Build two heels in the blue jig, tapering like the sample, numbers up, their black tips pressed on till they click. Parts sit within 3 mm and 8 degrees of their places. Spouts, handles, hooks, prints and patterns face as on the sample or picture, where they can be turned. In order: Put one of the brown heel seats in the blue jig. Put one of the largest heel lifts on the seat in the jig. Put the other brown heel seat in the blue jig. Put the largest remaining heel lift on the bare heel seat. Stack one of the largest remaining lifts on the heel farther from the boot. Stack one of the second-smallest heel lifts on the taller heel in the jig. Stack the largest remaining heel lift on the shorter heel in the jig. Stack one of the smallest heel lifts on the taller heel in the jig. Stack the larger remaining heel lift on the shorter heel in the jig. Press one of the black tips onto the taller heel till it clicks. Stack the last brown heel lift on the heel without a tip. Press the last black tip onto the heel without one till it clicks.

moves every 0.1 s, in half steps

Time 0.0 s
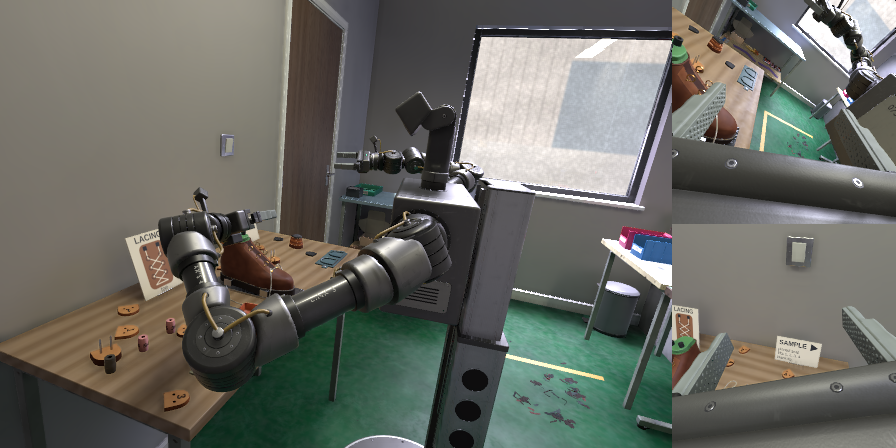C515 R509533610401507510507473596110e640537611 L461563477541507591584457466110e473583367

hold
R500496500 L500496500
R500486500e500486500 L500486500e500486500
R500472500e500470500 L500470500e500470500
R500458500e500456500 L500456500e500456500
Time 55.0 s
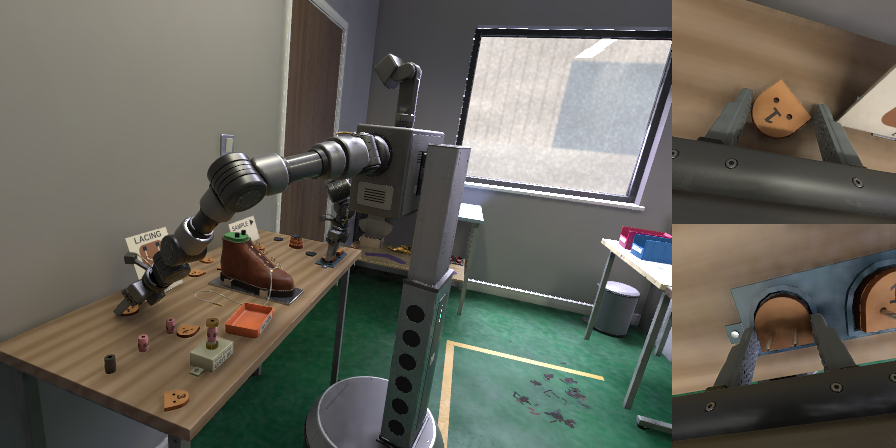C515 R513631600484598506533500594052e501534644 L375634477434572521531500595061e457534445

R500508500
hold
R500500500
hold
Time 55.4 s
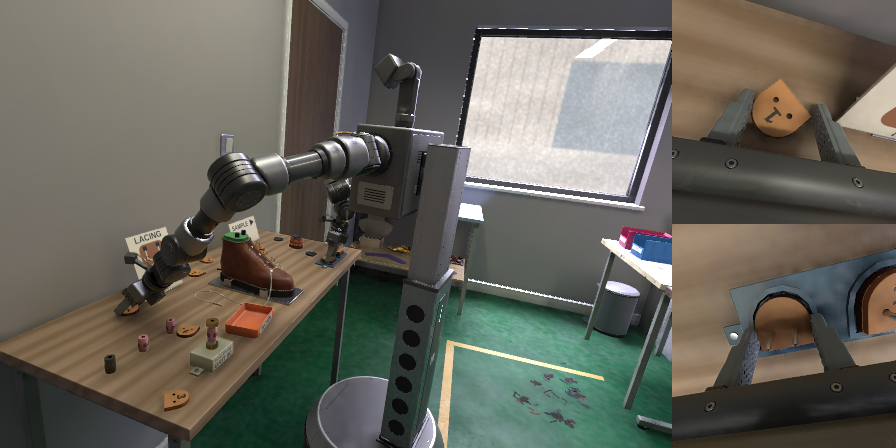C515 R513632600484598506533500594052e501535645 L375634477434572521530500595059e457534445

hold
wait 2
R502500501500500500515 L502480501499502502490
R500498500 L502458504
R499480502502498501500 L505428513500506500500
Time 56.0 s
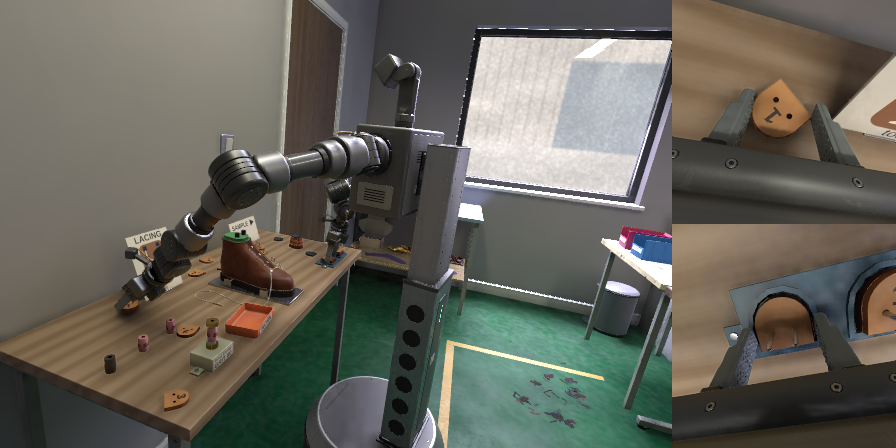C515 R513632600484599506533500594065e501535645 L375629478434572522531500595058e458532443

R489458505501498503500 L512406525500510500500
R466436513503494507500 L517392536500514500500
R440422524504488512500e498412523 L519388543500516500500
R420418532505484518500e501390520 L520390548501518498500
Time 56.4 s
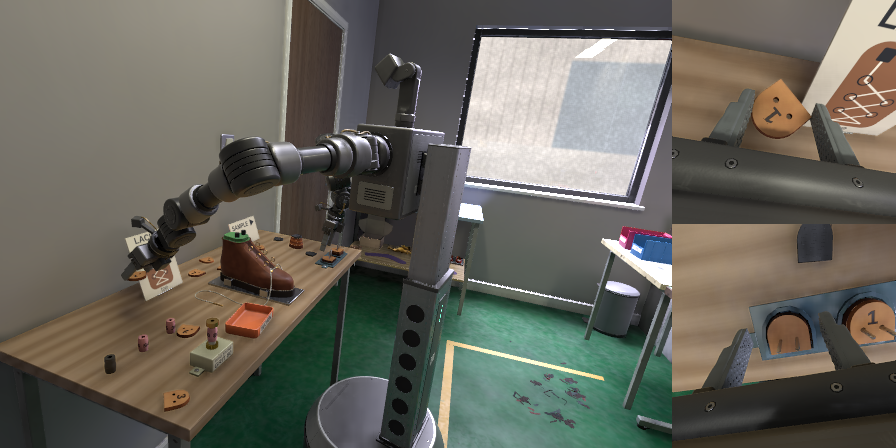C515 R507621602479598506529500596067e500524646 L378611484436572527539501592058e465525435

R411420538505482521509e512390532 L524394553501522498500
R408422541505480521500e521414546 L531416568500528500500
R409420547504480522500e532432566 L538438582500534500500
R411422555504480522500e542442580 L544460594500538500500
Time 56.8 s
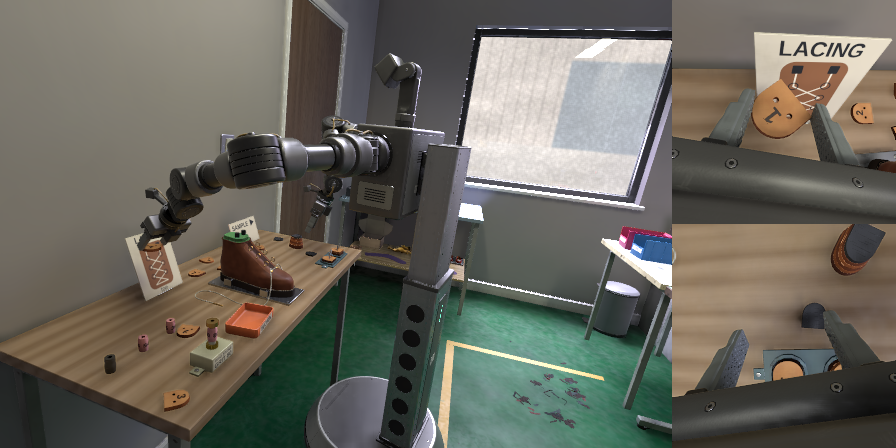C515 R487603611463593506515500599076e504506655 L385593498443572539557500582058e469521432

R413424562503480524500e550452586 L548470599501540498500
R417426567501480523500e560464595 L552476600501542498500
R422428570500480524500e570476602 L554476598500542500500
R429432577500478524500 L556478595500542500500
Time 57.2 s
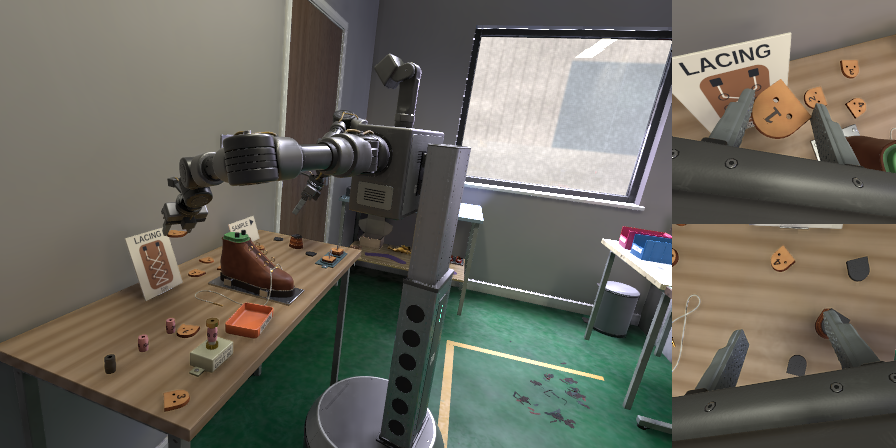C515 R471589624449586501501500600076e515498673 L395588517456572554577500563057e466521434

R433432583500478524500 L557478593500542500500
R440438587498478523500 L559480590501542498500
R446444582498480523500 L562480587500540500500
R459456566499484519500 L566482584500540500500e468492529
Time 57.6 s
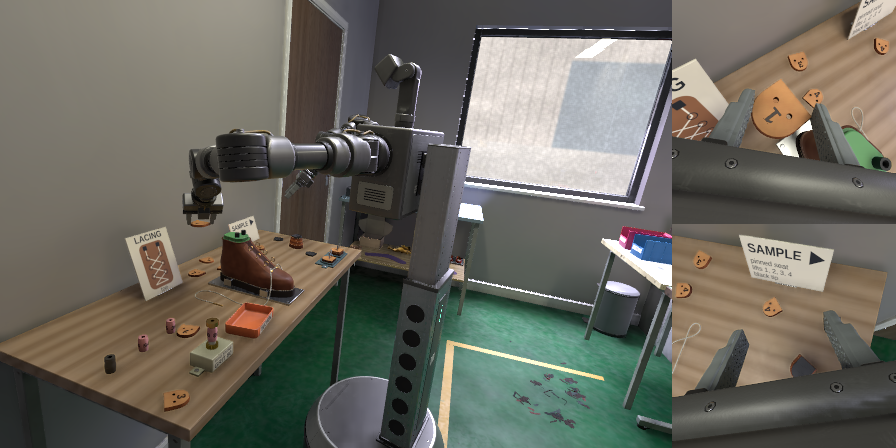C515 R459577640437577492488500599076e533499693 L407584535472572563592500539057e461521439

R472468544498488513500 L567484583500542500500e464490534
R485482521 L567490578501542498500e464492538
L570496575501542498500e463498540
R498498499 L574500573501542498500e463498543
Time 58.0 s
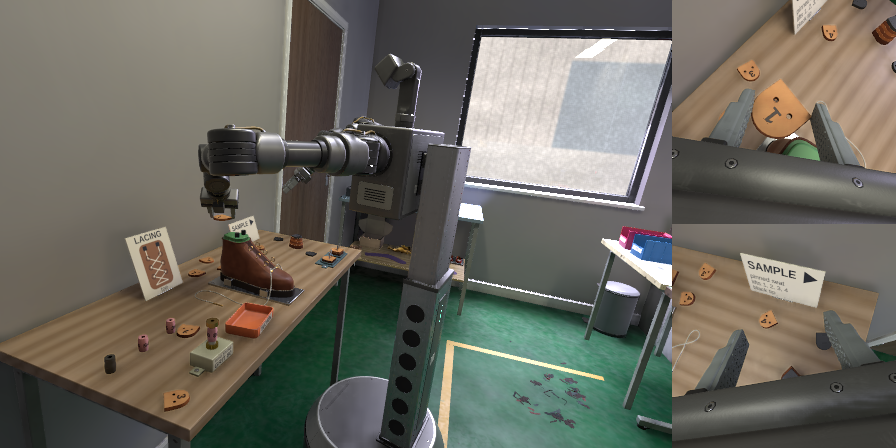C515 R456574645434574489484500599076e539501698 L419582549489572568599500516057e453519446

L576506570500542500500
L579514569500542500500
L581524566500542500500
L583532563500540500500
